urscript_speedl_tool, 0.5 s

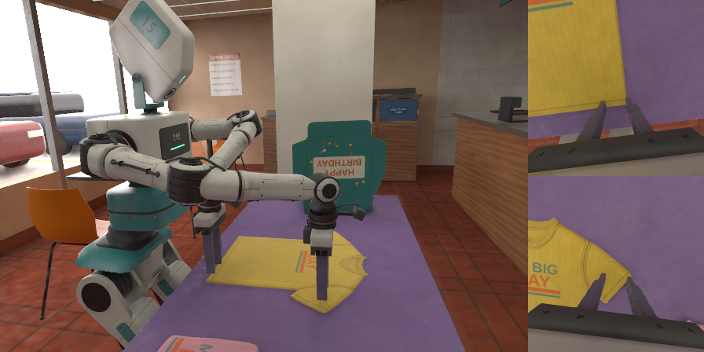R 125 484 805, 0 100 0, -21 0 -98, 48. L -163 484 955, -1 100 0, -21 0 -98, 46. Base. Camera 529, -1 23 97, 100 4 0

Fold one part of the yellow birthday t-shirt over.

speedl(in_tool([0.000, -0.001, 0.027, 0.00, 0.00, 0.00]), a=5) # right
rq_move(160) # right
speedl(in_tool([-0.002, -0.001, 0.027, 0.01, 0.01, 0.00]), a=5) # left
rq_move(164) # left
set_base([0.000, 0.000, 0.000])
